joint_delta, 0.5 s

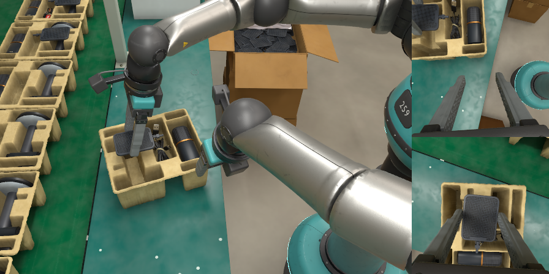R joints 88 15 -85 54 -100 79 25, 593 -67 141, 26 7 -96, 24 -97 0, 61. L joints 116 39 -118 107 -69 50 -13, 424 39 173, 13 -38 -91, -95 -31 -1, 52. Torso joints 165. Camera 466 472 759, -3 -65 -76, -100 5 0

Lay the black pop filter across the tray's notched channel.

R499482502480506496460495
